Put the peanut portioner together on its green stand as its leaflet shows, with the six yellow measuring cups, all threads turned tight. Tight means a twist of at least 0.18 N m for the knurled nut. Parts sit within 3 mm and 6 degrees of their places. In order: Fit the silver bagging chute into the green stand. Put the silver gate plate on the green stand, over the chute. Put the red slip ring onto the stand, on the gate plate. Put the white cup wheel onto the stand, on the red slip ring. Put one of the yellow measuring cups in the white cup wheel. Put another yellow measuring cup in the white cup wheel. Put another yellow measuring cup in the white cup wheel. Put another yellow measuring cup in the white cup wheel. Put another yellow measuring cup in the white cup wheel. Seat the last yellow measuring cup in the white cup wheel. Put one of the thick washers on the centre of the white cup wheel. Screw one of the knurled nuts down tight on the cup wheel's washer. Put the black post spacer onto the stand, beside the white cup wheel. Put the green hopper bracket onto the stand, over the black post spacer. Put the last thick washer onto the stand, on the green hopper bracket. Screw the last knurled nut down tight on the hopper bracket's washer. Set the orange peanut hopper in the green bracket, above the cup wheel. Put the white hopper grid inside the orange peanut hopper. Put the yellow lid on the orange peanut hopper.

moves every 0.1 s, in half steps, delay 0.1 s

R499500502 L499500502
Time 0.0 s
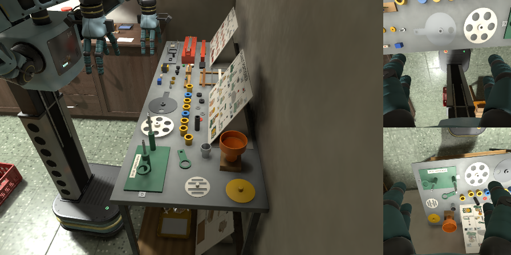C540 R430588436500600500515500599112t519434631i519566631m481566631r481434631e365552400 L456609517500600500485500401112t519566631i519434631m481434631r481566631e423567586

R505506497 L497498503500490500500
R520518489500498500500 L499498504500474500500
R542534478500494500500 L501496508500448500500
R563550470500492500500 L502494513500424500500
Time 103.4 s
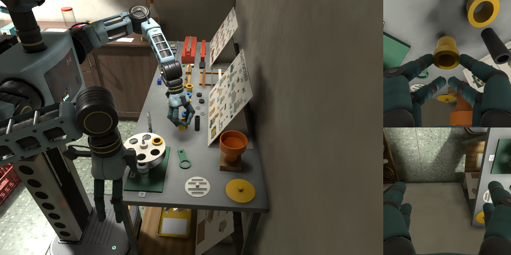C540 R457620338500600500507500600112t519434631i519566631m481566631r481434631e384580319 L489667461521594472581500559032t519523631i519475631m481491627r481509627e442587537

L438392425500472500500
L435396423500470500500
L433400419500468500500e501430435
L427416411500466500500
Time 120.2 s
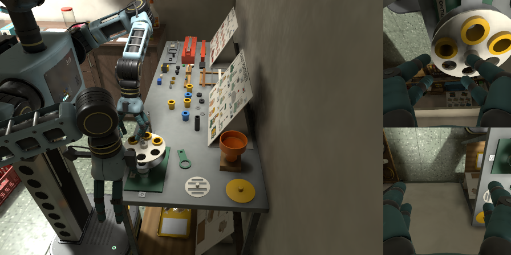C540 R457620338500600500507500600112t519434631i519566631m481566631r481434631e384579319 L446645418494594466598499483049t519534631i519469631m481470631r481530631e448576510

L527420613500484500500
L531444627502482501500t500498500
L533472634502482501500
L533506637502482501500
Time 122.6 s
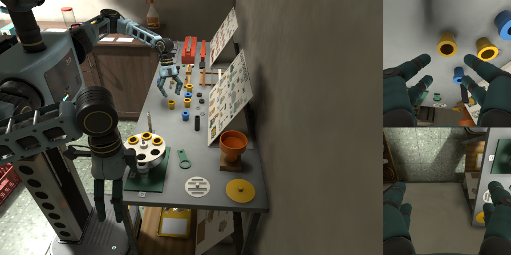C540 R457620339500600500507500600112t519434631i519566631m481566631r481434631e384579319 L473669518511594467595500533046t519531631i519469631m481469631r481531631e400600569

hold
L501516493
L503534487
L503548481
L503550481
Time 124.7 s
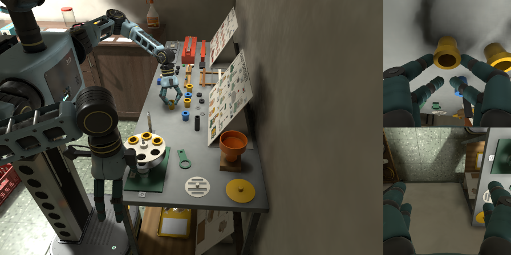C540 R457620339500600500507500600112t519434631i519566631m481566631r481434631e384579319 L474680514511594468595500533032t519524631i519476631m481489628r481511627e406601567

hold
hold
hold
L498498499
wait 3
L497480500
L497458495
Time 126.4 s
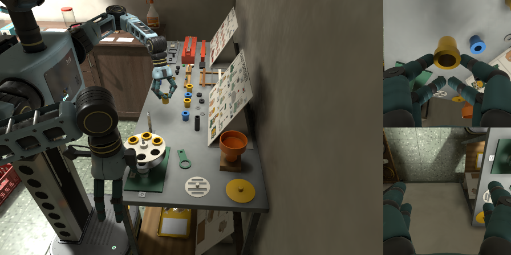C540 R457620338500600500507500600112t519434631i519566631m481566631r481434631e384579319 L469656491515594470590500543032t519523631i519476631m481491627r481509627e410595566

L465416375497484500500
L466416373497484500500
L466416373499484502500
L468416372499484502500
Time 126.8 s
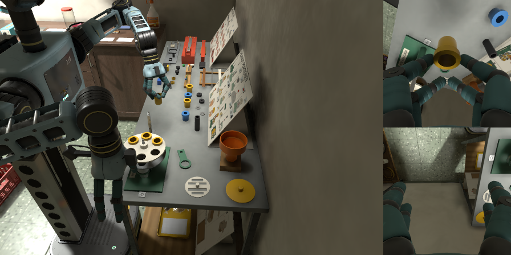C540 R457620338500600500507500600112t519434631i519566631m481566631r481434631e384579319 L464643472518594471586500551032t519523631i519476631m481491627r481509627e421587559

L468416372497484500500e566422401
L466418371498482499500
L465426369498482499500
L463442365497482500500
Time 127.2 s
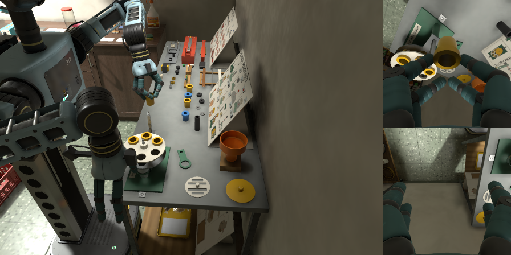C540 R457620338500600500507500600112t519434631i519566631m481566631r481434631e384579319 L460630452520594473581499559032t519523631i519476631m481491627r481509627e432575544

L463478362497482500500
L463516362497482500500
L464544364497482500500
L464560367497482500500e524490346
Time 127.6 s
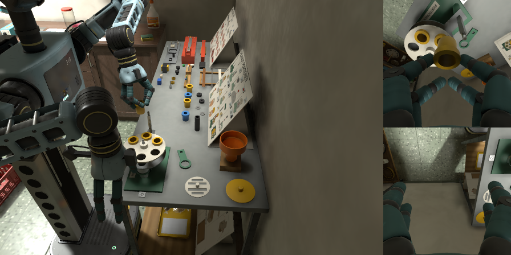C540 R457620338500600500507500600112t519434631i519566631m481566631r481434631e384579319 L455627430523594476574499567032t519523631i519476631m481491627r481509627e440565523

L465566372497484500500
L467568382496484499500
L475566410
L483558440497492497500
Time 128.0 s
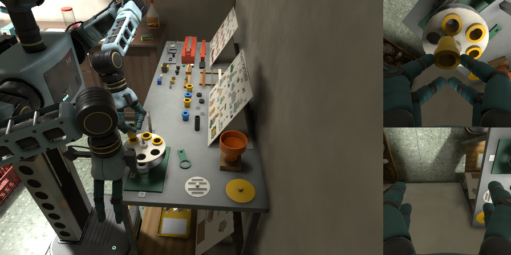C540 R457620338500600500507500600112t519434631i519566631m481566631r481434631e384579319 L450637410525594478568500574032t519523631i519476631m481491627r481509627e443564499

L489542470
hold
hold
hold
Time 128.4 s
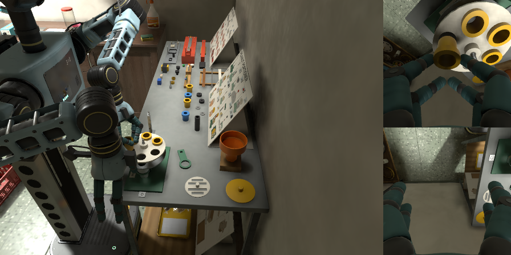C540 R457620338500600500507500600112t519434631i519566631m481566631r481434631e384579319 L448643405526594478566500575032t519523631i519476631m481491627r481509627e443567489

hold
hold
L500504503499500502500
L502508501
L503512503497500500500
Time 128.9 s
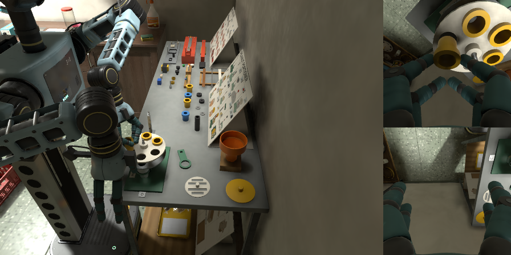C540 R457620338500600500507500600112t519434631i519566631m481566631r481434631e384579319 L448644404526594477566500575032t519523631i519476631m481491627r481509627e443567489

L500512503497500500500
L500512503
L497510503
L497510503
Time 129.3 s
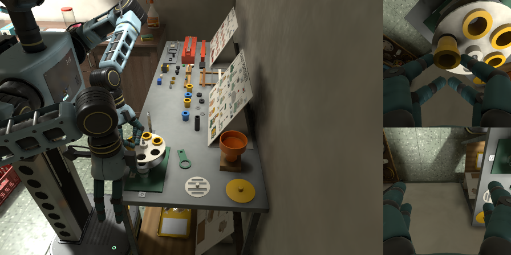C540 R457620338500600500507500600112t519434631i519566631m481566631r481434631e384579319 L449646404526594476566501575032t519523631i519476631m481491627r481509627e443568489

L497510503
L499512502
L499514502
L499514502
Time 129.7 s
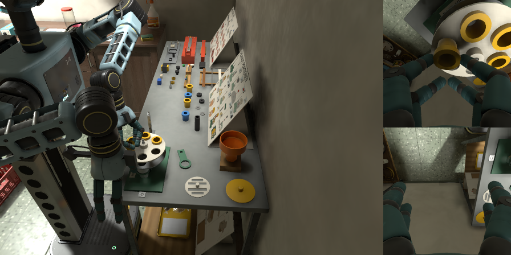C540 R457620338500600500507500600112t519434631i519566631m481566631r481434631e384579319 L449648404525594476566501575032t519523631i519476631m481491627r481509627e444569489

L497514503
L497514503
L497514503
L497514503
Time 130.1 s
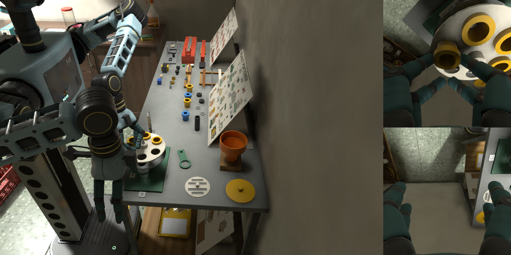C540 R457620338500600500507500600112t519434631i519566631m481566631r481434631e384579319 L449650404526594476566501575032t519523631i519476631m481491627r481509627e444570488

L497514503
L496514505
hold
hold
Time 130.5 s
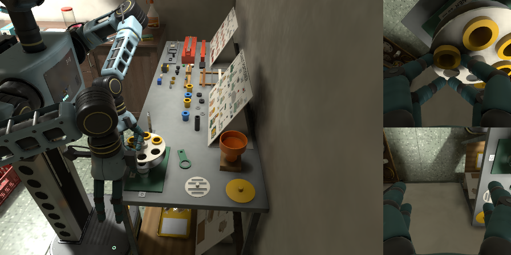C540 R457620338500600500507500600112t519434631i519566631m481566631r481434631e384579319 L449653405525594476566501575032t519523631i519476631m481491627r481509627e444571488

hold
Lt500492498i500513496
Lt500497500i500504499
Lt500501500i500499500m500499500r500501500
Lt500503500i500497500m500497500r500503500
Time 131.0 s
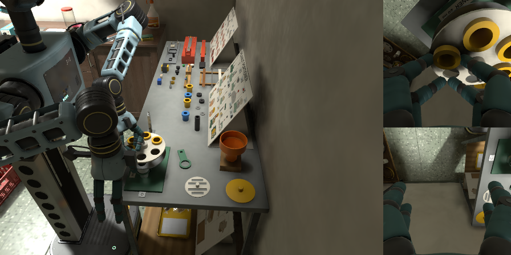C540 R457620338500600500507500600112t519434631i519566631m481566631r481434631e384579319 L448653405526594476566501575033t518523631i519475631m481491627r481509627e444571487

Lt500506500i500496500m500494501r500506501
Lt500508500i500494500m500485503r500515503
Lt500509500i500497500m500485503r500516503
Li500500499m500487503r500513503
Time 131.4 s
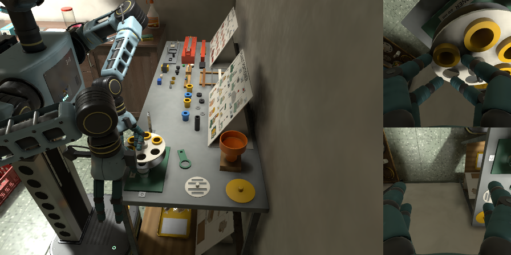C540 R457620338500600500507500600112t519434631i519566631m481566631r481434631e384579319 L448653405525594476566501575042t518528631i519470631m481485628r481515628e444571487

L500496503t500505501i500501500r500508502
L500476503i500501500m500495501
L502450510t501504500i500499500m500496500r500504500
L514428536500502500500
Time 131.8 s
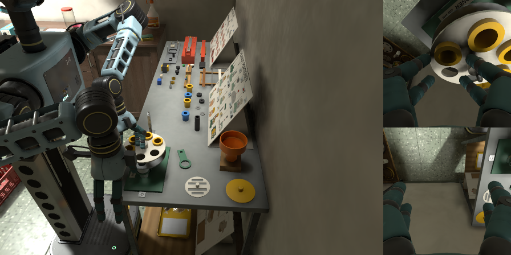C540 R457620338500600500507500600112t519434631i519566631m481566631r481434631e384579319 L448652405525594477566501575048t519534631i519470631m481472631r481528631e444571488

L525418569500504500500t500503500m500498500
L537424601500508500500t500497500
L543434624500508500500t499495500
L547448635500508500500
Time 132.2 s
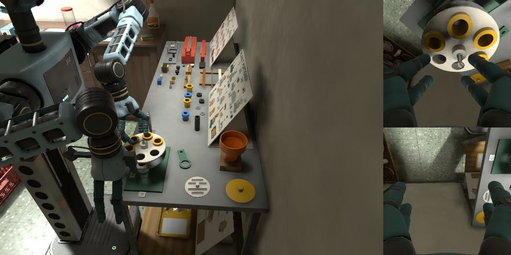C540 R457620338500600500507500600112t519434631i519566631m481566631r481434631e384579319 L451642410525594476567501575052t519537631i519469631m481470631r481530631e444567499

L549458642502508501500t500497500e471506647
L549474645503510500500
L551490647503510500500t500499500
L551512647503510500500
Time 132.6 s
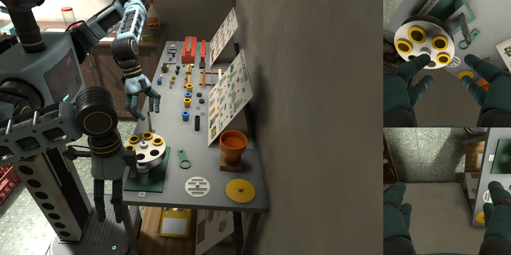C540 R457620338500600500507500600112t519434631i519566631m481566631r481434631e384580319 L460634434524594474571502571047t519531631i519469631m481470631r481531631e440567523

L551532644503508500500
L549548642503508500500
L549554640502508501500e443558596
L549558640503508500500
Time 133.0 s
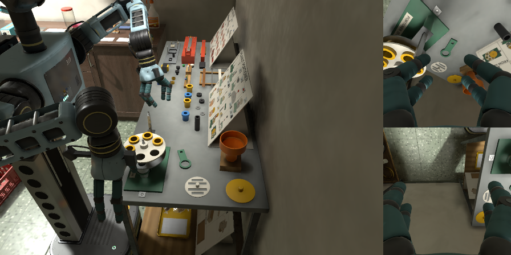C540 R457620338500600500507500600112t519434631i519566631m481566631r481434631e384580319 L468637456523594473574501567046t518531631i519469631m481470631r481531631e433575543

L549558640503508500500
L547558641501508498500
L547558641501508498500
L547558641501508498500
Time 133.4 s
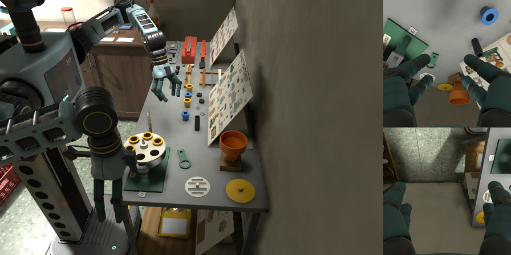C540 R457620338500600500507500600112t519434631i519566631m481566631r481434631e384580319 L476646477521594472578501563046t518531631i519469631m481470631r481531631e423584556

L549558640503508500500
L549558640503508500500e464528524
L549558640503508500500
L547558635
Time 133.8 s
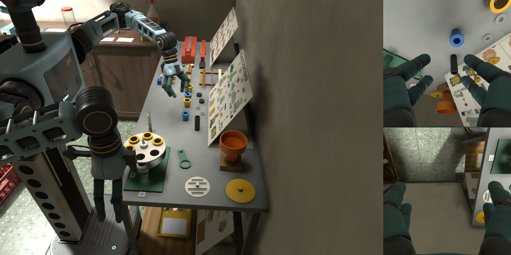C540 R457620339500600500507500600112t519434631i519566631m481566631r481434631e384580319 L484655498520594471580501559046t518531631i519469631m481470631r481531631e415592563

L544558627501506498500
L533558600
L521554568501504498500
L510538538
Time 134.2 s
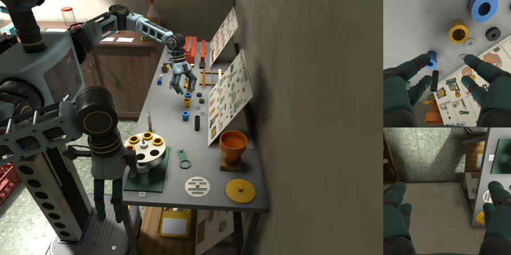C540 R457620339500600500507500600112t519434631i519566631m481566631r481434631e384580319 L491664518519594470583501556046t518531631i519469631m481470631r481531631e413595564

L504522517
hold
hold
hold
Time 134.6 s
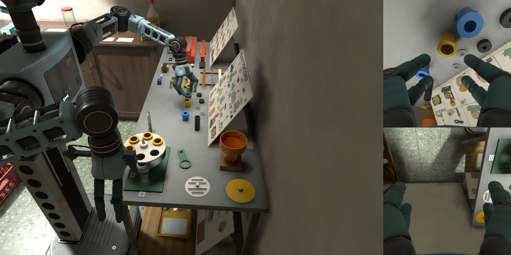C540 R457620339500600500507500600112t519434631i519566631m481566631r481434631e384579319 L493669522518594471583501555046t518531631i519469631m481470631r481531631e413596564

hold
L501516493
L505534488501500498500
L507548482
L507550482
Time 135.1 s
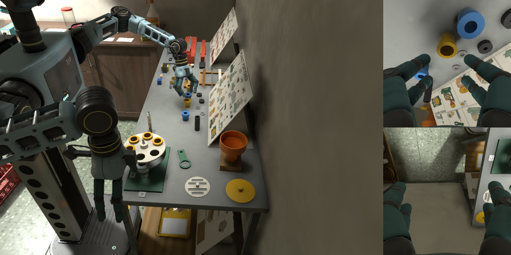C540 R457620339500600500507500600112t519434631i519566631m481566631r481434631e384579319 L493671522519594471583500555046t518531631i519469631m481470631r481531631e414597564

L507542485501498498500
L505534488
L502522494
hold
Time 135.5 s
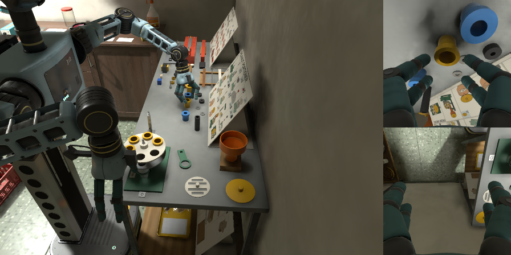C540 R457620338500600500507500600112t519434631i519566631m481566631r481434631e384579319 L495678519519594472583500556046t518531631i519469631m481470631r481531631e418598562

hold
L498500499t500494500i500506500m500506500r500494500
Lt500488500i500512500m500512500r500488500
Lt500488500i500512500m500512500r500488500
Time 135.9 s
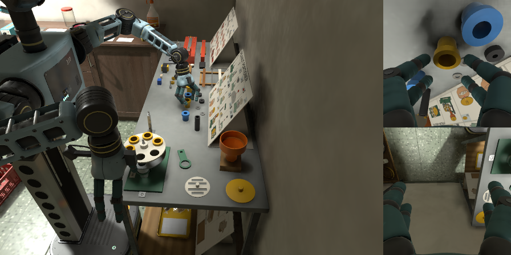C540 R457620339500600500507500600112t519434631i519566631m481566631r481434631e384579319 L495680519520594472583499556044t518530631i519470631m481470631r481530631e419598561

Lt500491500m500511500r500488500
Lt500498499i500505498m500501499r500499499
Lt500495498i500511497m500504498r500497498
Lt500492496i500516494m500507496r500494496
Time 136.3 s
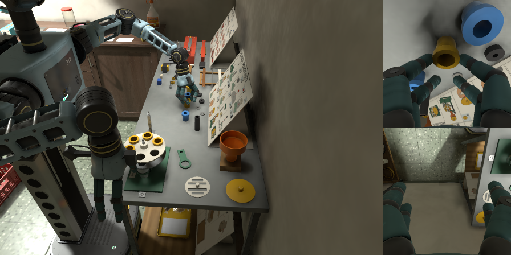C540 R457620338500600500507500600112t519434631i519566631m481566631r481434631e384579319 L495680519520594472583499556033t518523632i519474632m481482631r481517631e419598561

Li500515495r500493497
Lt500489497i500517495m500507498r500493498
Li500516496
hold
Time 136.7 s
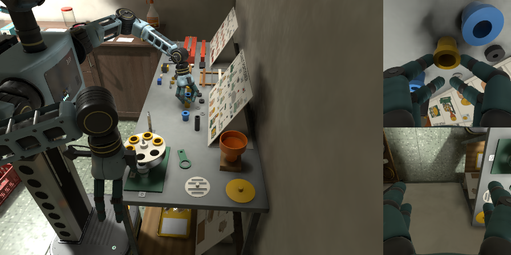C540 R457620339500600500507500600112t519434631i519566631m481566631r481434631e384579319 L495680519520594472583499556032t518523631i519476631m481490627r481511627e419598561

hold
hold
L497480500
L497460495
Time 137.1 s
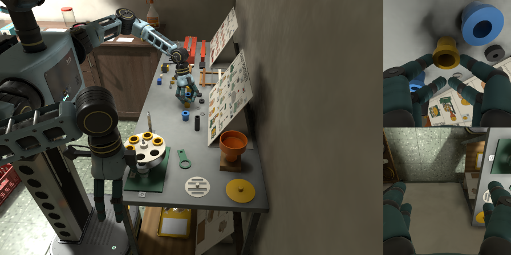C540 R457620339500600500507500600112t519434631i519566631m481566631r481434631e384579319 L495680519520594472583499556032t518523631i519475631m481491627r481509627e419598561

L491436474500498500500
L482424447e493472502
L471424414500496500500
L465430391500494500500
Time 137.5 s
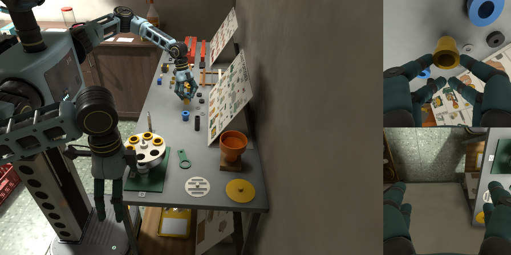C540 R457620339500600500507500600112t519434631i519566631m481566631r481434631e384579319 L494671514520594472582499557032t518523631i519475631m481492627r481509627e417596562

L459436375499492502500
L459438370499492502500
L457440368499492502500
L457440368500492500500e549454455
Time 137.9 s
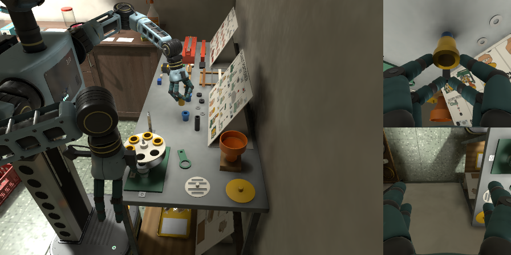C540 R457620338500600500507500600112t519434631i519566631m481566631r481434631e384579319 L488660495521594473580499560032t518523631i519475631m481492627r481509627e420591560

L456442367500492500500
L455442369500492500500
L455442369499492502500
L456442370
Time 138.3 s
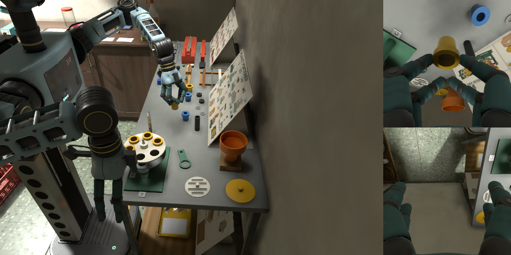C540 R457620338500600500507500600112t519434631i519566631m481566631r481434631e384579319 L482651474522594475577499564032t518523631i519475631m481492627r481509627e428584552

L457440368497494500500e552448412
L457442368497492500500
L456446367497492500500
L454450366498492499500
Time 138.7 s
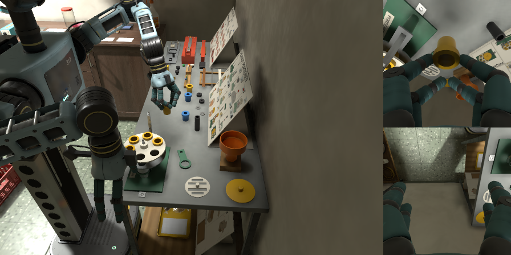C540 R457620338500600500507500600112t519434631i519566631m481566631r481434631e384579319 L476642453523594476574499567032t518523631i519475631m481492627r481509627e436576539

L454458363498492499500
L453464362498492499500
L454470360497492500500e520470367
L454472360497492500500
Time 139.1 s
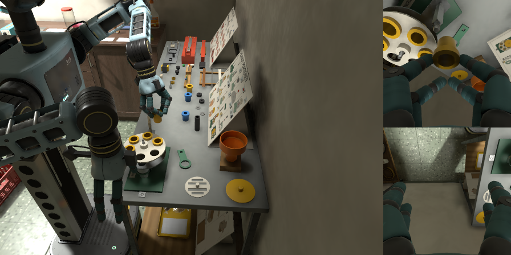C540 R457620338500600500507500600112t519434631i519566631m481566631r481434631e384579319 L469636431525594477571499571032t518523631i519475631m481492627r481509627e442569521

L454478360497492500500
L454488363497492500500
L458516377
L465546396498494499500
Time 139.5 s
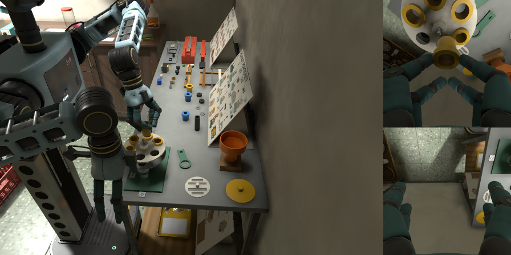C540 R457620338500600500507500600112t519434631i519566631m481566631r481434631e384579319 L462633409525594478567499574032t518523631i519475631m481492627r481509627e444566499

L476562432
L487562463
L493544486
L498524499
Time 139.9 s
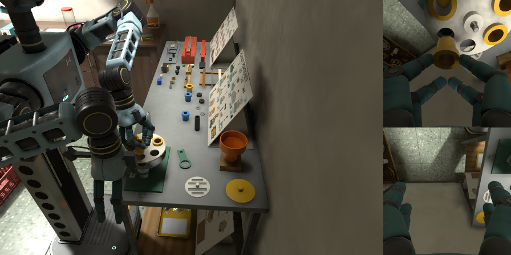C540 R457620338500600500507500600112t519434631i519566631m481566631r481434631e384579319 L458642398526594479566499575032t518523631i519475631m481492627r481509627e443570485

hold
hold
hold
hold
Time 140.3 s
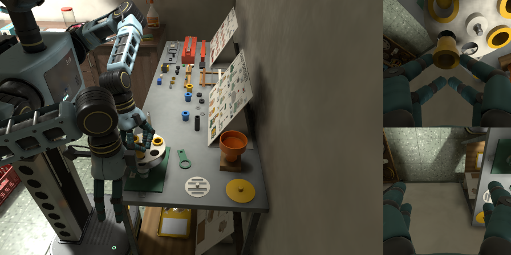C540 R457620338500600500507500600112t519434631i519566631m481566631r481434631e384579319 L459644398526594478566499575032t518523631i519475631m481492627r481509627e443571484

hold
hold
L498498506
hold
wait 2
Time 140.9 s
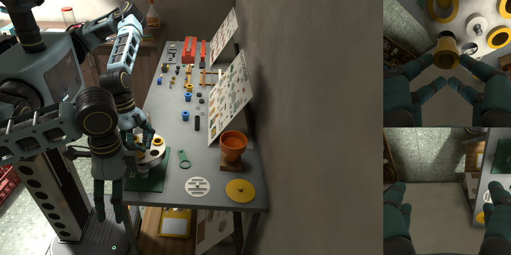C540 R457620338500600500507500600112t519434631i519566631m481566631r481434631e384579319 L459644398526594478566499575032t518523631i519475631m481492627r481509627e443571484

hold
L499504504499500502500
L498508506496500502500t500491498i500518495
L496512505
L496512505
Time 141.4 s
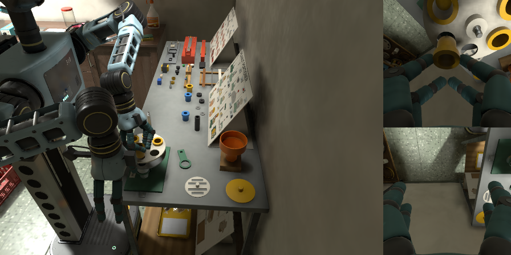C540 R457620338500600500507500600112t519434631i519566631m481566631r481434631e384579319 L459644398525594477566500575032t518523631i519475631m481492627r481509627e444571484

L497510503497500500500
L497510503
L497510503
L497512503
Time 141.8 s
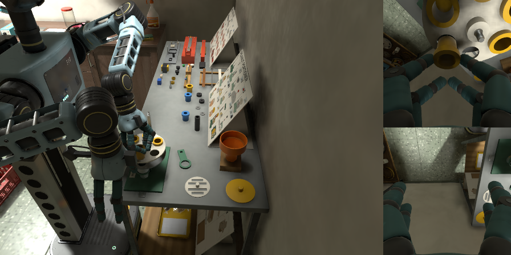C540 R457620338500600500507500600112t519434631i519566631m481566631r481434631e384579319 L458646398525594476566501575032t518523631i519476631m481492627r481509627e444572485

L497512503
L499514502
L499514502
L500514503
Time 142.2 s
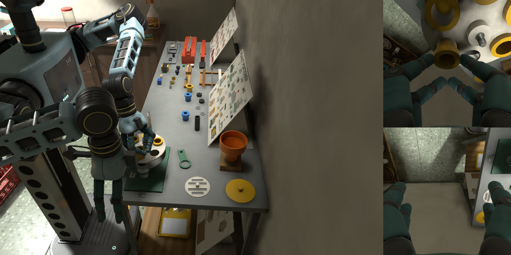C540 R457620338500600500507500600112t519434631i519566631m481566631r481434631e384579319 L458649398525594476566502575032t518523631i519476631m481492627r481509627e444573485

L500514503
L500514503
L500514503
L500514503
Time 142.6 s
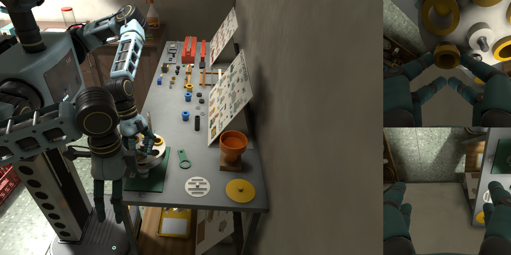C540 R457620338500600500507500600112t519434631i519566631m481566631r481434631e384579319 L459651398525594476566502575032t518523631i519476631m481492627r481509627e445574484

L500512503
hold
hold
hold
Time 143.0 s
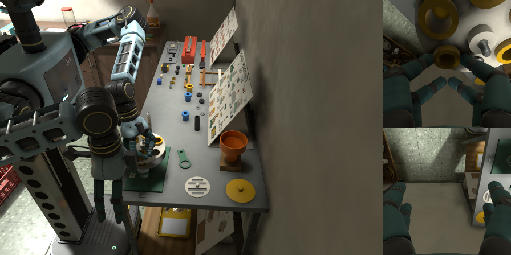C540 R457620338500600500507500600112t519434631i519566631m481566631r481434631e384579319 L459653398525594476566502575032t518523631i519476631m481492627r481509627e445575484

Lt500494499i500510497
Lt500499500i500502500
Lt500502500i500498500m500498500r500502500
Lt500504500i500497500m500496500r500504500
Lt500508500i500493500m500487502r500513502
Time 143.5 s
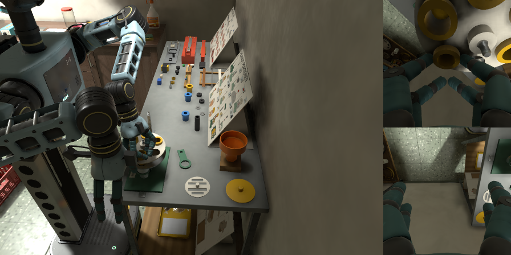C540 R457620338500600500507500600112t519434631i519566631m481566631r481434631e384579319 L459653398525594476566501575034t518524631i519474632m481491627r481509627e445575484

Lt500509500m500484503r500515503
L499500502t500508500i500498500m500486503r500514503
Li500501499m500490502r500509502
L497492503m500494501r500506501
